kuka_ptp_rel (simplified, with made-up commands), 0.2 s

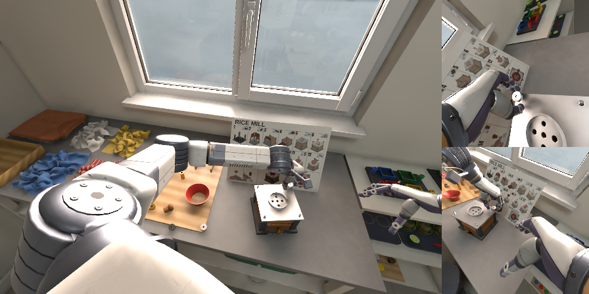R joints 54 21 -39 59 82 -78 -26, 632 -101 223, -34 26 -90, 61 79 0, 96, tips 15 -12 123, 21 106 124, 4 106 125, -13 107 122, -28 104 102. L joints 52 37 -71 89 35 -55 45, 616 153 130, 0 0 -100, -98 22 0, 30, tips 15 -24 124, 24 -69 125, 7 -69 125, -10 -41 63, -22 -40 57. Torso joints 888. Base. Camera 110 56 753, 53 49 -69, 68 -74 0

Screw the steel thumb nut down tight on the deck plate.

R: PTP_REL {A1 -0.02, A2 0.02, A3 0.00, A4 0.08, A5 -0.01, A6 0.00, A7 0.05}
L: PTP_REL {A1 -1.68, A2 -5.95, A3 2.39, A4 -0.90, A5 -10.75, A6 -16.46, A7 21.18}
L: GRIP(30.3)
L: SET_middle({middle_x 0.0, middle_y -1.0, middle_z 0.0})
L: SET_ring({ring_x 0.1, ring_y 0.4, ring_z 1.4})
L: SET_little({little_x 0.5, little_y 0.6, little_z 2.1})
